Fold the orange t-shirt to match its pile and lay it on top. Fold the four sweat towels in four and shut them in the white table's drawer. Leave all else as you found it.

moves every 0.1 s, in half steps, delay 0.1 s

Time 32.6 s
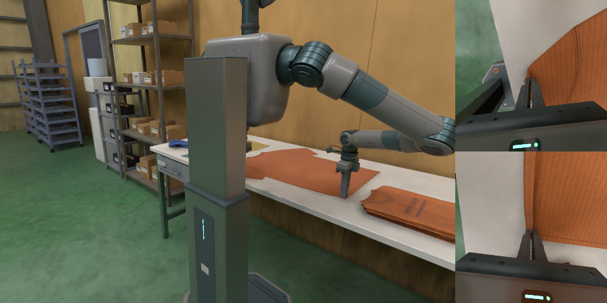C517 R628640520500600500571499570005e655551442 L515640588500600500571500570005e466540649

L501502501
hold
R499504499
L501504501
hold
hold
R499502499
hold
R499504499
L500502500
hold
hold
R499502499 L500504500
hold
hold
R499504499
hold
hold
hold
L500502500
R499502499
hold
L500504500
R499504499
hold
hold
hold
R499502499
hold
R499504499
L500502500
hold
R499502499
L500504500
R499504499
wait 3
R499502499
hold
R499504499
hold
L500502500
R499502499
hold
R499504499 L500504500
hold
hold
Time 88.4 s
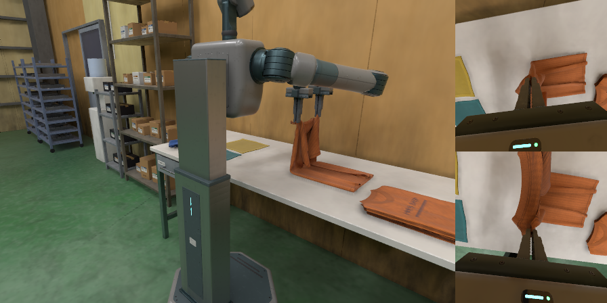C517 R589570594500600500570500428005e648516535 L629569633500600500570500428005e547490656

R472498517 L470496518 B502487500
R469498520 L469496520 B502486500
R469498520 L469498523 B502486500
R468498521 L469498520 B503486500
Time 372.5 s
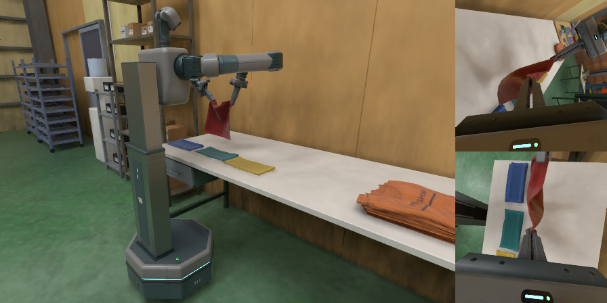C517 R507561716468594509570517569003e561492631 L475559750557557440519421442007e352520796

hold
hold
hold
hold
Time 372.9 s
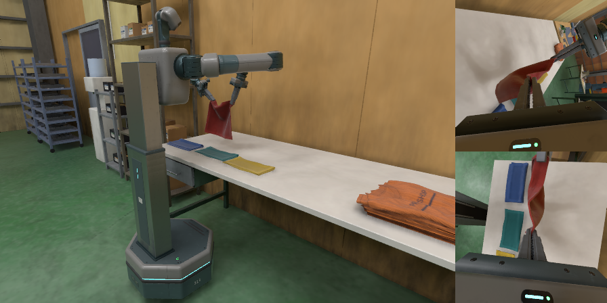C517 R507561716468594509570517569003e561492631 L475559750557557440519421442007e351520796

hold
hold
hold
hold
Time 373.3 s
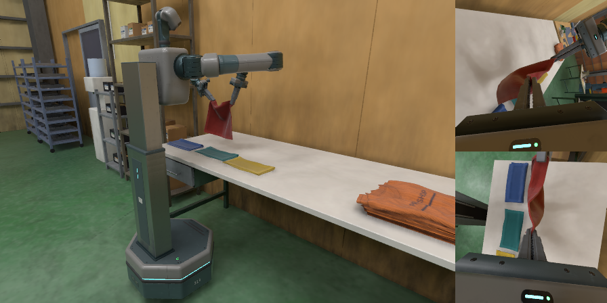C517 R507561716468594509570517569003e561492631 L474559750557557440519421442007e351520796

hold
hold
hold
hold
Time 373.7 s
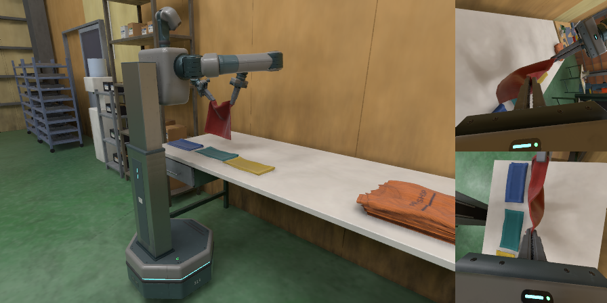C517 R507561716468594509570517569003e561492631 L475559750557557440519421442007e351520796

hold
hold
hold
hold
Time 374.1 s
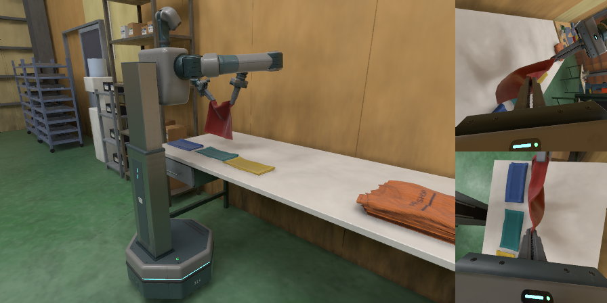C517 R507561716468594509570517569003e561492631 L475559750557557440519421442007e351520796

hold
hold
hold
hold
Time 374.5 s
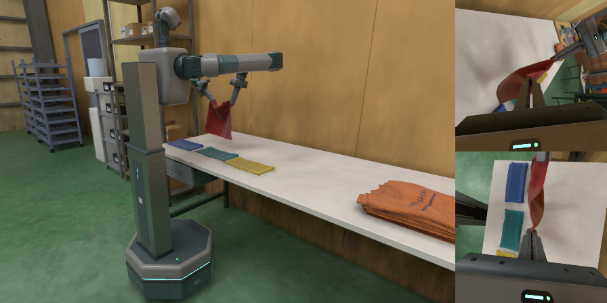C517 R507561716468594509570517569003e561492631 L475559750557557440519421442007e351520796

hold
hold
hold
hold
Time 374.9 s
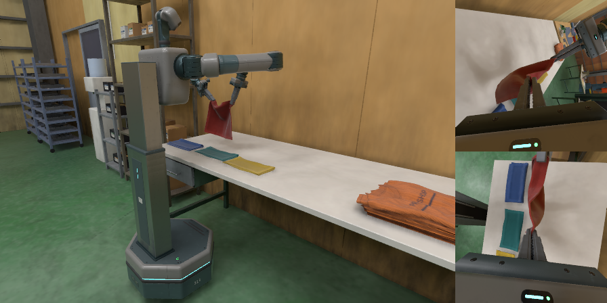C517 R507561716468594509570517569003e561492631 L475559750557557440519421442007e351520796

hold
hold
hold
hold
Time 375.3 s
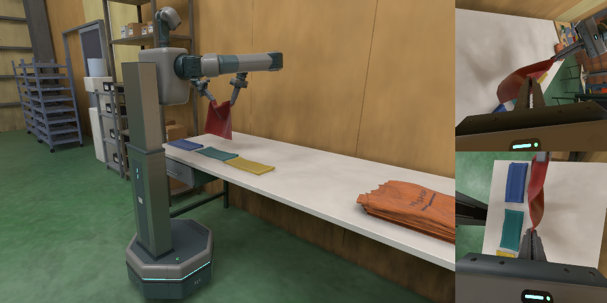C517 R507561716468594509570517569003e561492631 L475559750557557440519421442007e351520796

hold
hold
hold
hold
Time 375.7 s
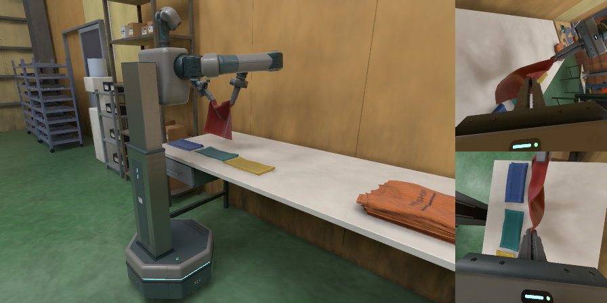C517 R507561716468594509570517569003e561492631 L475559750557557440519421442007e351520796

hold
hold
hold
hold
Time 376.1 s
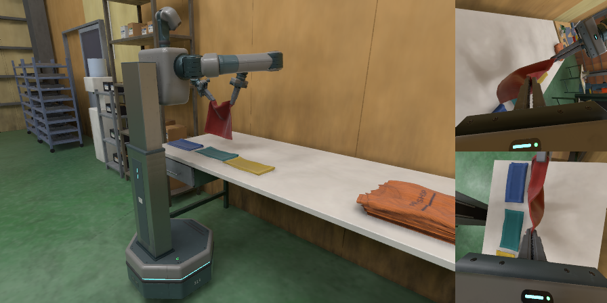C517 R507561716468594509570517569003e561492631 L475559750557557440519421442007e351520796

hold
hold
hold
hold
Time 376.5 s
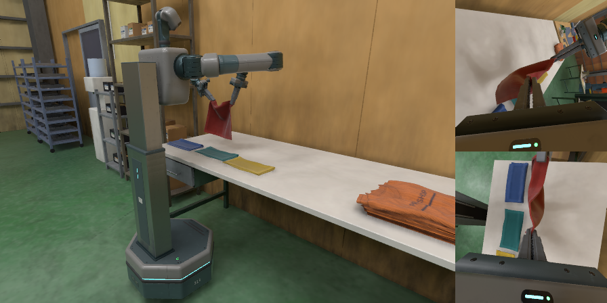C517 R507561716468594509570517569003e561492631 L475559750557557440519421442007e351520796

hold
hold
hold
hold
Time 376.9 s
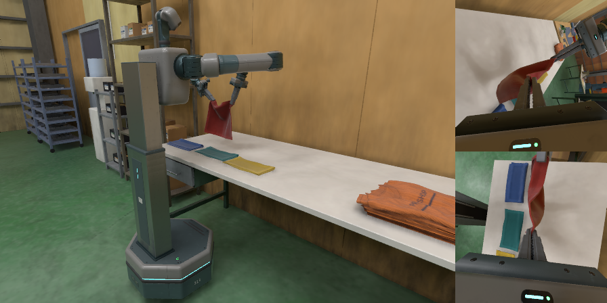C517 R507561716468594509570517569003e561492631 L475559750557557440519421442007e351520796

hold
hold
hold
hold
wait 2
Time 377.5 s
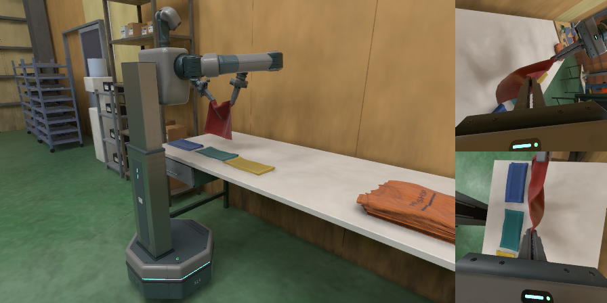C517 R507561716468594509570517569003e561492631 L475559750557557440519421442007e351520796

hold
hold
L500498497500500500490
hold
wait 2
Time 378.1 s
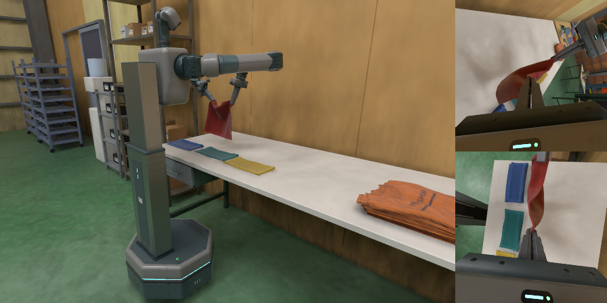C517 R507561716468594509570517569003e561492631 L475559750557557440519421442004e351520796

hold
hold
R511502500 L506502505499498501500
R521506504501500501500 L512506514497496503500
